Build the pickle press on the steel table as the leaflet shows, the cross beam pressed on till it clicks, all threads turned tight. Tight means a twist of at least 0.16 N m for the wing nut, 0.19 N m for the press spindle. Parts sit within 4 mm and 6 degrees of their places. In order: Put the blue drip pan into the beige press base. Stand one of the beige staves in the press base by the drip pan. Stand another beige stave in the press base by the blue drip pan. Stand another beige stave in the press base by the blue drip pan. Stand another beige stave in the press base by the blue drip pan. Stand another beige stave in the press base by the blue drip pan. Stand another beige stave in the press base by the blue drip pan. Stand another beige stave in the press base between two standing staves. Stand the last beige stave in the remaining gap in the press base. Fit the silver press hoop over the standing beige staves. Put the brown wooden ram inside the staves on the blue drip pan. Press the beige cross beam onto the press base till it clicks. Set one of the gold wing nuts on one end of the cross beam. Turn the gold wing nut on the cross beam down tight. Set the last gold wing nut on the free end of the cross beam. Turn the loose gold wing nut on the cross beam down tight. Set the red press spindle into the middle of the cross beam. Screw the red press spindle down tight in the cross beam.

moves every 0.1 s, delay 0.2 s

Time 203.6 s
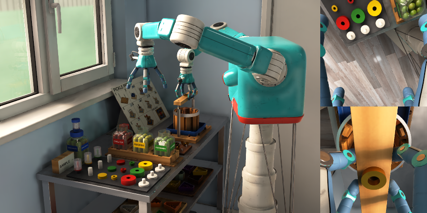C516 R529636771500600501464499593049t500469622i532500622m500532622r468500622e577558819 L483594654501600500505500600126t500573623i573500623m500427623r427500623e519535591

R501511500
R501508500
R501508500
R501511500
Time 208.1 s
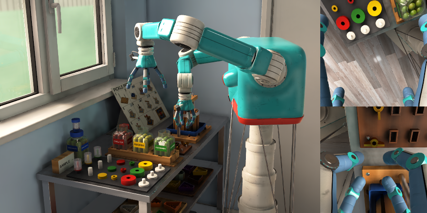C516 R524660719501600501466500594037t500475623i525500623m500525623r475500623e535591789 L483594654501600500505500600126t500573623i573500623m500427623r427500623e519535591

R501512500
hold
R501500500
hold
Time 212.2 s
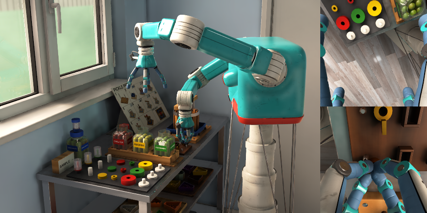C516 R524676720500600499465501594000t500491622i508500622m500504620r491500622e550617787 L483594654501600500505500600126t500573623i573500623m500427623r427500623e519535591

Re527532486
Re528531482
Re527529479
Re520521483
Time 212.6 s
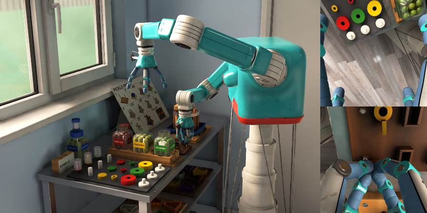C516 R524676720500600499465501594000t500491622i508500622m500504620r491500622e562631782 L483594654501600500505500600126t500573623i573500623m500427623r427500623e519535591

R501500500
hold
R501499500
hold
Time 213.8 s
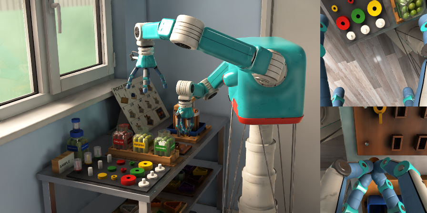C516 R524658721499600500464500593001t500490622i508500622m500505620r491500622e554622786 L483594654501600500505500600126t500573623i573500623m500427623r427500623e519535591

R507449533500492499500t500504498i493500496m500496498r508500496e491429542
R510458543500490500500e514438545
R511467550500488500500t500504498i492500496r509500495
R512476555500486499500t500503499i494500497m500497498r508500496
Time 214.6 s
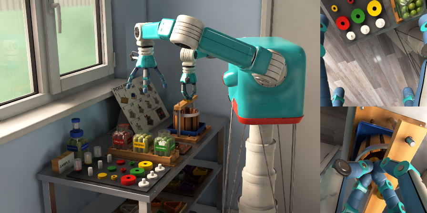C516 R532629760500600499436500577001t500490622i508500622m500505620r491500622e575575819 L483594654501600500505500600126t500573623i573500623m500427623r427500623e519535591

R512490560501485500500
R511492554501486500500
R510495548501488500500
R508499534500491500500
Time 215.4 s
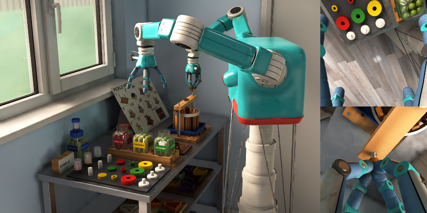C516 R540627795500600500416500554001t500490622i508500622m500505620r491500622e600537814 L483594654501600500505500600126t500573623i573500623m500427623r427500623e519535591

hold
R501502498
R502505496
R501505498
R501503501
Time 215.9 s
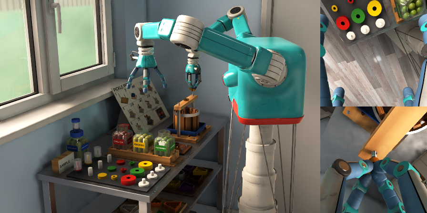C516 R540628795500600500416500553001t500490622i508500622m500505620r491500622e600539815 L483594654501600500505500600126t500573623i573500623m500427623r427500623e519535591

R501502502
R500502502
R500502501
R501501500
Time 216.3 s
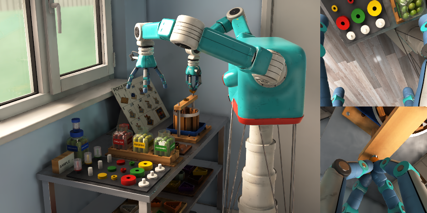C516 R540630795500600500416500554001t500490622i508500622m500505620r491500622e599540816 L483594654501600500505500600126t500573623i573500623m500427623r427500623e519535591

R501500499
hold
hold
hold
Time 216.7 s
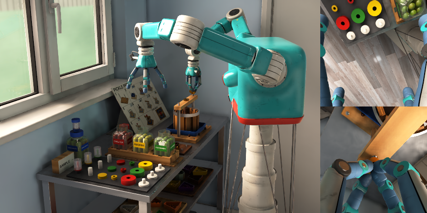C516 R540631795500600500416500554001t500490622i508500622m500505620r491500622e599540816 L483594654501600500505500600126t500573623i573500623m500427623r427500623e519535591

R501503500
R501506500500503500500
R501504500500522500500
R500501500500542500500
R499500499500550501500t500503499i495500497m500498499r509500495
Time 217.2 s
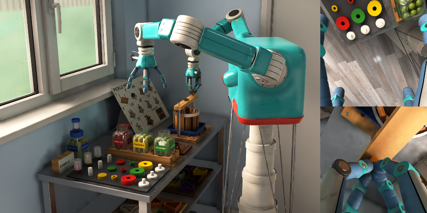C516 R540632795500600500419500559001t500490622i508500622m500505620r491500622e599542816 L483594654501600500505500600126t500573623i573500623m500427623r427500623e519535591

R499499500500548501500i496500498r507500496
R499499500500530500500t500501500i499500500m500499500r502500499
R499499500500512500500t500499500i501500500m500501500r499500500
Rt500497500i503500500m500503500r498500500
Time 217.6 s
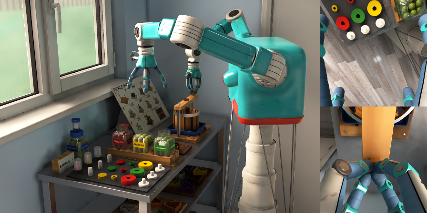C516 R540633795500600500473500596001t500490622i507500621m500504620r490500622e598542816 L483594654501600500505500600126t500573623i573500623m500427623r427500623e519535591

Rt500496500i504500500m500504500r497500500
Rt500495500i505500501m500506501r496500500
Rt500488500i517500501m500518503r487500500
Rt500481501i529500501m500532504r478500500
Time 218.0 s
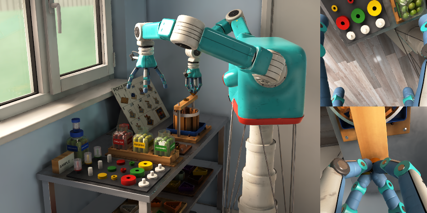C516 R540633795500600499478501598005t500487623i509500621m500505619r487500623e598542816 L483594654501600500505500600126t500573623i573500623m500427623r427500623e519535591

Ri528500500m500535502r482500500
Rt500490500i514500500m500518501
R501499500i502500501m500503501
hold
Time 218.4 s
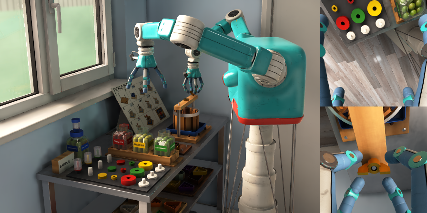C516 R540633795500600500478500598053t500469624i535500622m500535622r469500623e598542817 L483594654501600500505500600126t500573623i573500623m500427623r427500623e519535591

hold
Rm500498500
hold
R500499500
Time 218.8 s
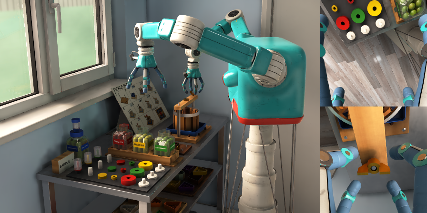C516 R540633795500600500478500598055t500466623i534500623m500534623r466500623e598542817 L483594654501600500505500600126t500573623i573500623m500427623r427500623e519535591

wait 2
R501499500
R501499501
R501499504501500500500
R500499507
R499499509
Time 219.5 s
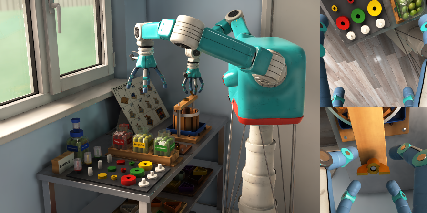C516 R539633795500600500478500598054t500466623i534500623m500534623r466500623e598542817 L483594654501600500505500600126t500573623i573500623m500427623r427500623e519535591

R498498510
R497498506
R495499502500499500500
R491499502500498500500
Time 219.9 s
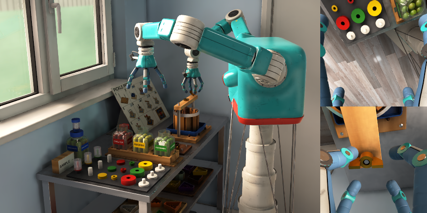C516 R539633799500600500478500598054t500466623i534500623m500534623r466500623e598542817 L483594654501600500505500600126t500573623i573500623m500427623r427500623e519535591

R490499503500497500500
R491499507500497500500
R493499511500497500500
R498499513500497500500
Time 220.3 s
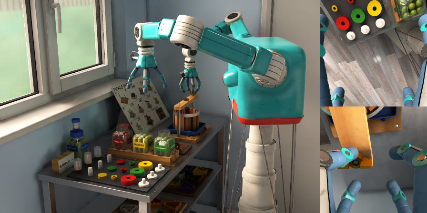C516 R535633800500600500475500597054t500466623i534500623m500534623r466500623e597547818 L483594654501600500505500600126t500573623i573500623m500427623r427500623e519535591

R503498513500496501500
R509498512501496501500
R513499509501497500500t500503500
R516500503500497499500
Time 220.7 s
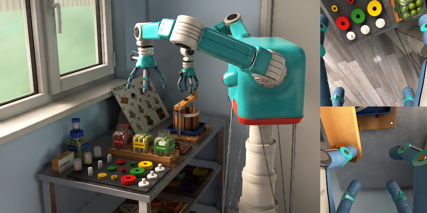C516 R534633806499600500470500595057t500464623i534500623m500534623r466500623e598544817 L483594654501600500505500600126t500573623i573500623m500427623r427500623e519535591

R517500498500496499500t500504499
R514500492500496499500
R510500487500496500500t500499500
R504500485500496500500t500497501
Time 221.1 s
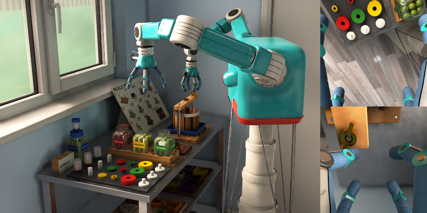C516 R539633806500600500466499594051t500470622i534500623m500534623r466500623e599539815 L483594654501600500505500600126t500573623i573500623m500427623r427500623e519535591

R499500484500497500500t500495502
R494500486500497500500t500494502
R489499489500497500500t500493502
R485499494500497500500
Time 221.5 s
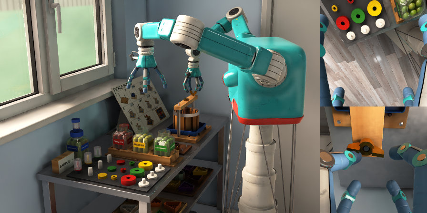C516 R540633801500600501461499592051t500470623i534500623m500534623r466500623e599541816 L483594654501600500505500600126t500573623i573500623m500427623r427500623e519535591

R485499500500497500500t500496500
R487499506500497500500
R490499510500497500500t500501499
R494499512500497501500t500504499
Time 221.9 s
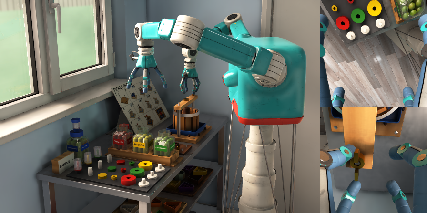C516 R534633800500600501456500590059t500462624i534500623m500534623r466500623e596549819 L483594654501600500505500600126t500573623i573500623m500427623r427500623e519535591

R499499514500497501500t500506499
R506499513500497500500t500508499
R512499512501497499500t500509499
R519499508501496499500t500509499
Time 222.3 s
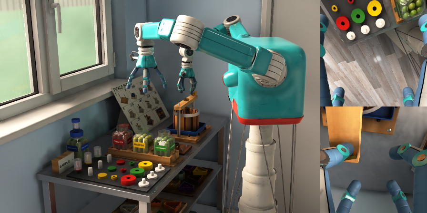C516 R531633804499600500452500588061t500460624i534500623m500534623r466500623e596548819 L483594654501600500505500600126t500573623i573500623m500427623r427500623e519535591

R518499501500496499500t500504499
R515500494500496499500
R512500489500496500500t500498500
R507500486500496500500t500495501
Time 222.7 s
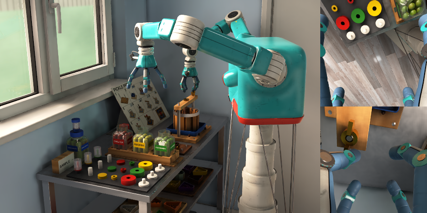C516 R537633806500600500448500586049t500471622i534500623m500534623r466500623e598542816 L483594654501600500505500600126t500573623i573500623m500427623r427500623e519535591

R502500484500497500500t500494502
R496500485500497500500t500492502
R491500487500497500500t500492502
R487499492499497500500
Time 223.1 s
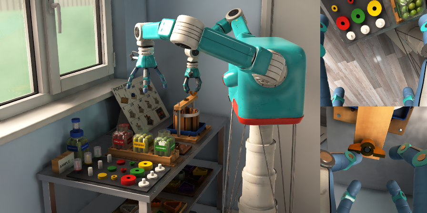C516 R539634801500600501444499583050t500470622i534500623m500534623r466500623e598543817 L483594654501600500505500600126t500573623i573500623m500427623r427500623e519535591

R484499497500497500500
R485499502500497500500
R487499507500497501500t500501500
R492498512500497501500t500503499
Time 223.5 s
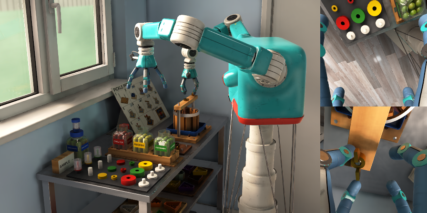C516 R533634798501600500440500580058t500462624i534500623m500534623r466500623e595551820 L483594654500600500505500600126t500573623i573500623m500427623r427500623e519535591

R497498514500497500500t500505499
R503499514501497500500t500507499
R510499514501496500500t500509499
R517499511501496499500t500509499
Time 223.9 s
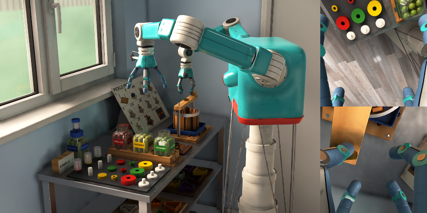C516 R530634802500600500436500577061t500460624i534500623m500534623r466500623e595552820 L483594654501600500505500600126t500573623i573500623m500427623r427500623e519535591

R518500504500496499500t500504499
R516500496500496499500
R513500492500496500500t500497500
R509500487500496500500t500495501
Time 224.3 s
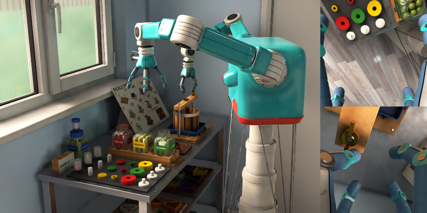C516 R535634805500600500432500574049t500471622i534500623m500534623r466500623e598544817 L483594654501600500505500600126t500573623i573500623m500427623r427500623e519535591

R505500484500497500500t500494502
R499500484500497500500t500493502
R494500485500497500500t500493502
R489499489500497500500t500494501
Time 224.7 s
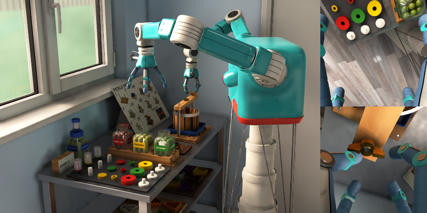C516 R538634800500600501429499570051t500470622i534500623m500534623r466500623e598544817 L483594654501600500505500600126t500573623i573500623m500427623r427500623e519535591

R486499493499497500500
R485499499499497500500
R486499505500497500500t500501499
R491499510500497500500t500503499
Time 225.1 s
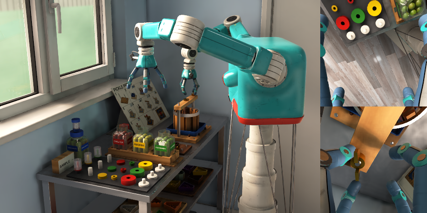C516 R533634797500600500425500566059t500462624i534500623m500534623r466500623e595553820 L483594654501600500505500600126t500573623i573500623m500427623r427500623e519535591

R495499513500497501500t500506499
R501499514501497501500t500508499
R507499515501496500500t500509499
R514500515501496499500t500509499
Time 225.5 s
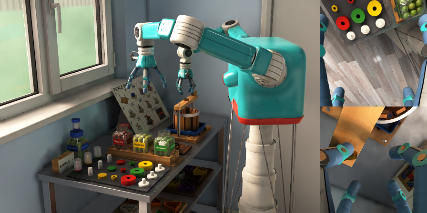C516 R529634800499600499422500563061t500460624i534500623m500534623r466500623e594555821 L483594654501600500505499600126t500573623i573500623m500427623r427500623e519535591

R516500507501496499500t500503499
R516499499500496499500
R515500494500496500500
R512500489500496500500t500495501
